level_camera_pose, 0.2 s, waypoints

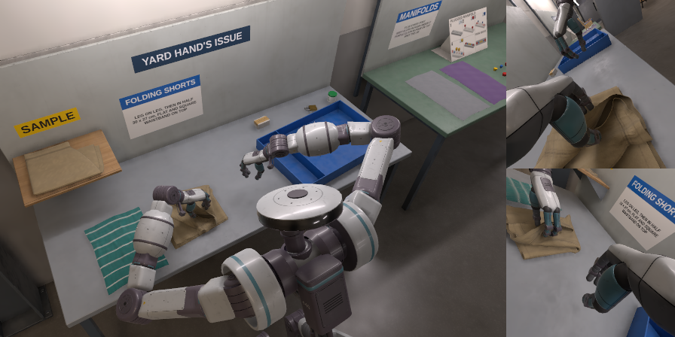R 26 1384 1245, 0 100 0, -92 0 39, 30, tips 21 33 153, 30 83 155, 6 84 154. L -219 1460 1088, 8 99 7, -72 11 -69, 49, tips 22 -22 154, 30 -91 155, 6 -91 155. Base. Camera 2328, 2 73 68, 100 -2 0
R506846561500600500408500539030t500500500i500500500m500500500 L445865522508599507428511431049t500500500i500500500m500500500 B500500500

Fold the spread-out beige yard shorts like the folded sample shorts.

Rt500501500 L446865522508599506428510431041t500495500i500505500m500505500
